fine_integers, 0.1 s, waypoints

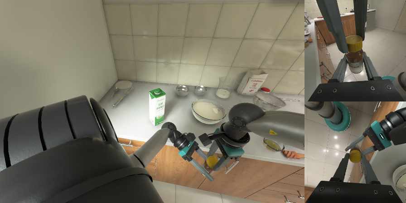R 352 100 1035, 0 0 -100, 53 85 0, 38. L 356 83 968, 22 -92 -34, -97 -23 0, 42. Camera 60 71 1462, 45 64 -62, 82 -57 0
35150,10000,103453,-8689,-30170,-71,3778,35557,8317,96825,16567,-13088,11738,4178

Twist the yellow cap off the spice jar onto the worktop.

35066,10058,103447,1660,-31413,-21,2838,35527,8380,96769,16598,-13074,11675,3221
